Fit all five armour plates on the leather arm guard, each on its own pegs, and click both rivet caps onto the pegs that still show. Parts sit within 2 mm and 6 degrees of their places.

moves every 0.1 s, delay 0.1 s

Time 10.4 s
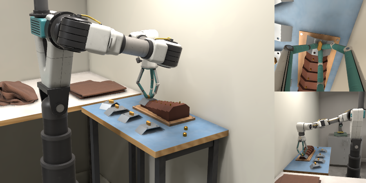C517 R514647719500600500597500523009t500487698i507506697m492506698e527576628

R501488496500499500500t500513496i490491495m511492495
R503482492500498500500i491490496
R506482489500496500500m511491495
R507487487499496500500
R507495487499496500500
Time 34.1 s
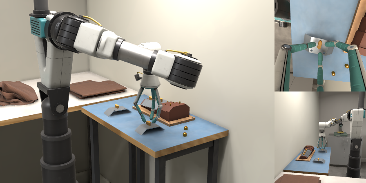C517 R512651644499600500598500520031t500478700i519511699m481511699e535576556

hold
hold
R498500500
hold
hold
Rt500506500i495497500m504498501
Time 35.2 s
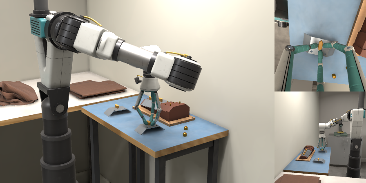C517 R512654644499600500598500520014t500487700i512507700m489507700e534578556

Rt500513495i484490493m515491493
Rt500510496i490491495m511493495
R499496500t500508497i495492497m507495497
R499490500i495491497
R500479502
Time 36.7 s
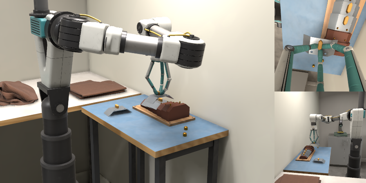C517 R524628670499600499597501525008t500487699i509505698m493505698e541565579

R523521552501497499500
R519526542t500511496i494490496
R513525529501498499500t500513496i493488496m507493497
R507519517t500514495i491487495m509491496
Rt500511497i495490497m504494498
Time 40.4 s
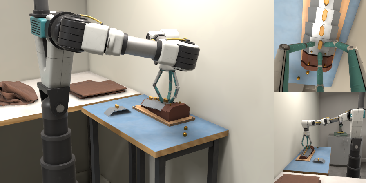C517 R534643687499600500598501521032t500474699i518510699m482509699e539571596

R499498501i502501501
R499493501t500502500
R498485500i502501500
R493478501i500501500
R484476503
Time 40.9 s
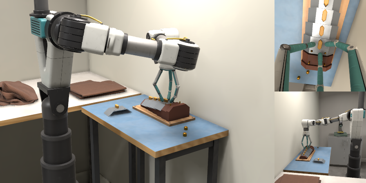C517 R534641688499600500598501521033t500477699i520511700m481511700e539571596

R470480507i499500500
R454488511
R441494513500501499500
R433497514e493503528
R429501515
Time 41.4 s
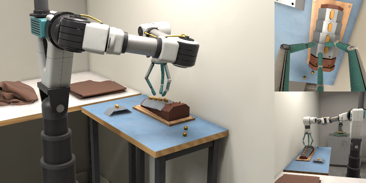C517 R522635690499600500598501521032t500477699i519512700m480511700e539569600

R428505516500501500500
R428511516
R428518516499501500500
R431523515
R436526514500501500500
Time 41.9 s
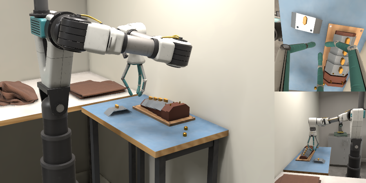C517 R495638697500600500598500520032t500477699i519512700m480511700e534573615

R448525510
R464520507
R479513504
hold
hold
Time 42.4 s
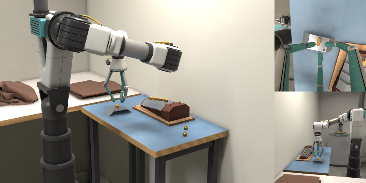C517 R476646701500600500598500519032t500477699i519512700m480511700e527580626

hold
R498500500
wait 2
R498505500
R498510500
R499515500
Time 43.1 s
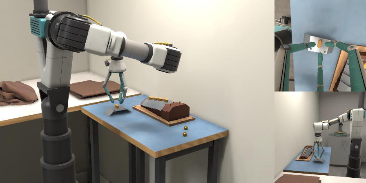C517 R475648701500600500598500519032t500477699i519512700m480511700e527581626

R499515500e499505498
R499513500
R499509500
R499505501
hold
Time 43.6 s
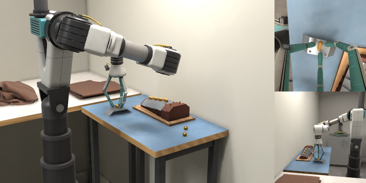C517 R475653701500600500598500519032t500477699i519512700m480511700e526583625

hold
hold
Rt500502501i497498500m502499500
Rt500507501i492495500m507496500
Rt500503500i499499500m502499500
Rt500506498i493495498m507496498
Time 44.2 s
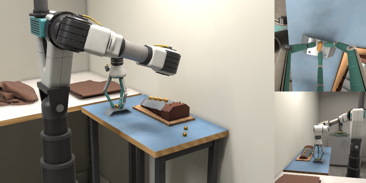C517 R475654701500600500598500519026t500480700i516510700m483510700e526583625

R499500500t500511496i486492495m514492495
Rt500515495i481489493m518489493
Rt500498501i502501501m498501501
Rt500504499i500497499m502498499
Rt500509497i494492497m508494497
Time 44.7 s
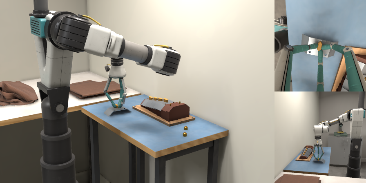C517 R475654701500600500598500519009t500486698i507506698m491506698e526583625

Rt500512496i489490495m512491495
hold
R499496500t500513496i490490496
R500492500
R505482498
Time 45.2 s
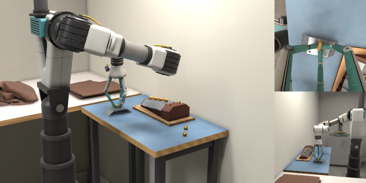C517 R475654701500600500598500519008t500486698i507505698m493505697e526583625

R513473496i491489495m509491496
R525465492500499500500
R537461488
R546459484499498500500
R552459483499498500500i492488495
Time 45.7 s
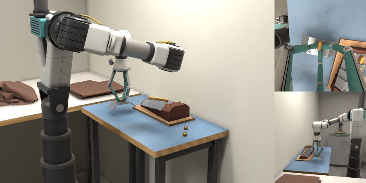C517 R482644699500600500598500520008t500486698i507505698m493505697e530578621

R555462482499497500500
R556467481500497500500e518475463
R556477481500497500500e515480463
R556486481500497499500t500512496m507491496
R556493482
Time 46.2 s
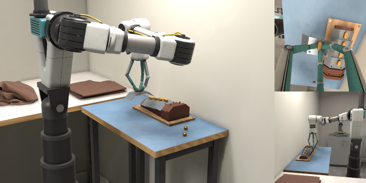C517 R504630691500600500597500523008t500486698i507504698m493504697e538568607

R557497482500498499500
R556501482500498500500
R555505482500497500500
R549510484i493488495
R542514486499498499500
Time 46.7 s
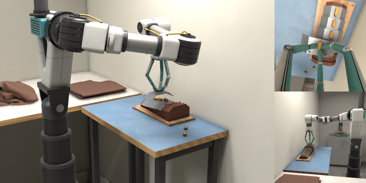C517 R526630684499600500596500526008t500485698i507504698m492504697e540566594

R530515490
R518513494500499499500
R508508497t500513496m506492497
R503504499
hold
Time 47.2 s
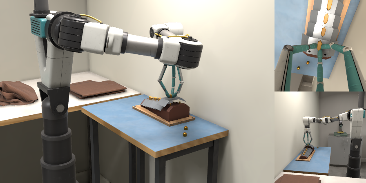C517 R538635680500600500596500528008t500485699i507503698m492504697e541568589

Ri494488496
hold
hold
R499500501
R500502501500500501500
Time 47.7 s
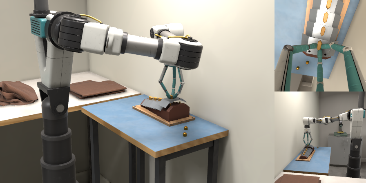C517 R539636680500600500596500528008t500485699i507503698m492503697e541568588

R500504501
R500505501
R499506501t500514495m505492497
R499506500
R498507500
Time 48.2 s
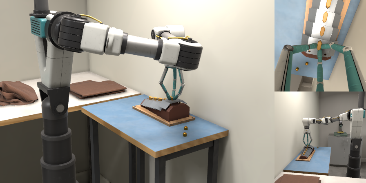C517 R539638680499600500596501528008t500485699i507503698m492503697e540569588

R499506500
R499506500
R499505500
hold
hold
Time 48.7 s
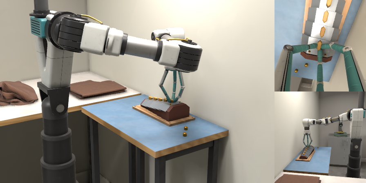C517 R539641680499600500596501528008t500485699i507503698m492503697e540570588

Ri494489496m504491497
hold
hold
Rt500507498i497494498m502496499
Rt500501500i500500501m501500500
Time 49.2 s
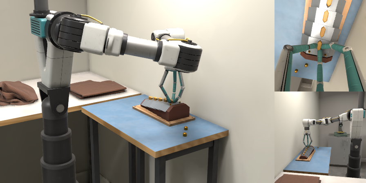C517 R539641680499600500596501528008t500485699i507503698m492503698e540571588

R498498501t500499500i501500500m499500500
R498495500t500499500i502500500m498501500
R499488499500497500500t500498500i502500500e502491498
R499480497500493500500t500498500i503501500m498501500
R500474490500483500500t500494500i509505500m492505501
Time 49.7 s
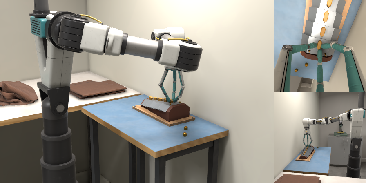C517 R539639680499600500596501530014t500482699i510504698m490505698e540570588

R501474483500472500500i509506501m492505501
R503480474500459500500t500498500m494505501
R504488468500449500500m497503501
R504494463500443500500i501501500
R505497462500439500500e499492460
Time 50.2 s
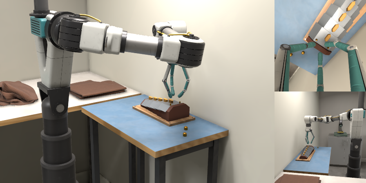C517 R541632671499600500572501570031t500477699i519510699m481511699e541565581

R505498461500438500500e498491460
R505499461500437500500
R505499461500437500500
R504500461500437500500
R504505461500437500500
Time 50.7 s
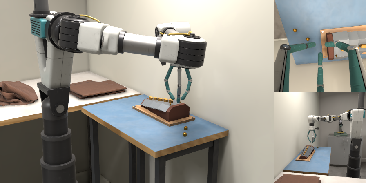C517 R543631656499600500496500600032t500477699i519511699m481511700e540562566

R504511461500437500500
R505521461500437499500e488501461
R505528461500437499500
R505533461500437499500
R504536462500438500500
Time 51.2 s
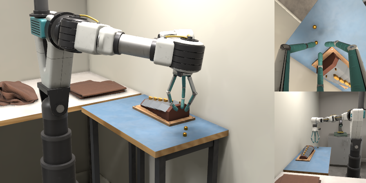C517 R545638640500600500422500562032t500477699i519511699m481511700e536562550

R504536465500444500500
R503534470500452500500
R502526479500466499500
R501518487500478499500
R500510494
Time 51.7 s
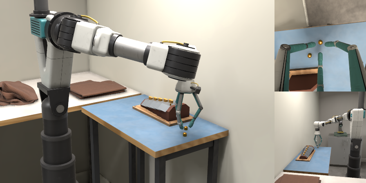C517 R547652628500600500400500501032t500477699i519511699m481511700e531565539

hold
hold
hold
hold
R498503501
R498507501
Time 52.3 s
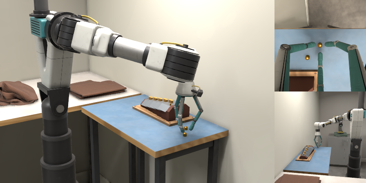C517 R547654627500600500400500494032t500477699i519511699m481511700e530566538

R499511501
R499512501
R499511501e500501501
R499509500
hold
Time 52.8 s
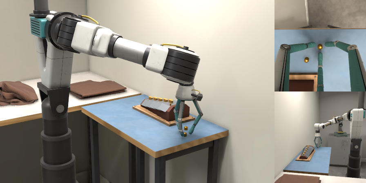C517 R547658627500600500400500494032t500477699i519511699m481511700e530567539

R498502500500499500500
hold
hold
hold
Rt500501500i498499500m503498500
Rt500507500i493496500m505497500
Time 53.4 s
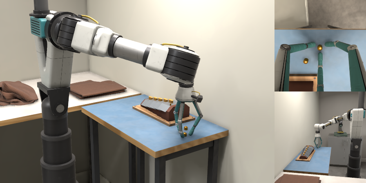C517 R547659627500600500400500494032t500477699i519511699m481511700e530567539

Rt500510501i496498501
Rt500504500i496498500m505497500
Rm502499500
Rt500504498i492495497m507496497
Rt500502500i498499500m502499500
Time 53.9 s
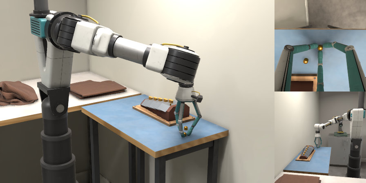C517 R547659627500600500400500493017t500485699i513508700m487507700e530567539

Rt500501500i498499499m503498499
Rt500504498i493496497m508495497
Rt500508497i489494495m512493495
R499497501i490494496m511494496
R499488501
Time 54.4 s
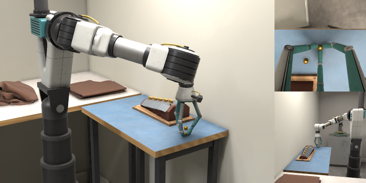C517 R547659627500600500400500493012t500487698i511506698m490506699e530567539

R499476501
R499459501
R498445504
R494439516
R490442531
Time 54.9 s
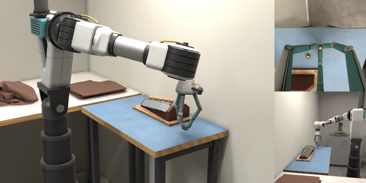C517 R547649627500600500400500494011t500487698i511506698m490505698e530563538

R485458548499500500500
R482475560e522494555
R480489568
R480495571
R479498571
